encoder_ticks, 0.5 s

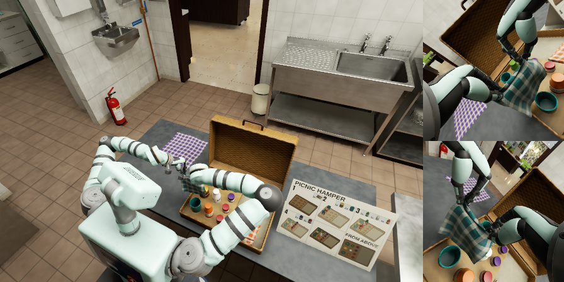R joints 113 61 -86 131 89 -74 112, 417 -36 1059, -3 15 -99, 96 29 1, 0, tips 8 37 102, 18 41 105, 4 52 103. L joints 87 58 -58 132 95 -96 109, 417 53 1060, -4 -15 -99, -95 30 -1, 0, tips 13 -32 106, 19 -43 106, 3 -44 105. Torso joints 238. Base. Camera -111 -425 1944, 62 36 -70, 46 -89 -5
3331,2739,1066,3543,3064,1211,3321,0,8,37,102,18,41,105,4,52,103,3041,2712,1393,3554,3132,952,3292,0,13,-32,106,19,-43,106,3,-44,105,238,0,0,2048

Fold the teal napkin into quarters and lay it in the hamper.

3331,2738,1066,3542,3063,1210,3320,0,15,51,95,16,26,97,4,52,103,3038,2715,1394,3555,3132,954,3288,0,15,-57,95,16,-27,98,4,-38,102,238,0,-147,2046
